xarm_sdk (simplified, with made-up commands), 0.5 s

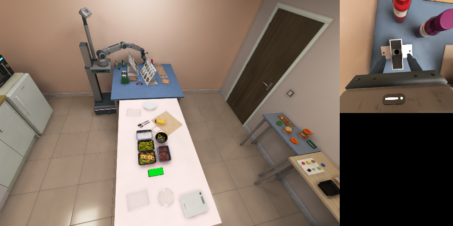R 767 261 99, 23 4 -97, 24 -97 2, 60. Base. Camera 398 -2323 1430, 27 64 -72, 96 -25 13
arm.set_servo_cartesian([766.5, 261.0, 99.4, 179.1, -13.7, 14.4])
arm.set_gripper_position(463)
base.move(0.0, 0.0, 0.0)

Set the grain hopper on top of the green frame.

arm.set_servo_cartesian([767.2, 260.1, 66.2, 179.1, -13.7, 13.4])
base.move(-0.1, 0.0, 0.0)
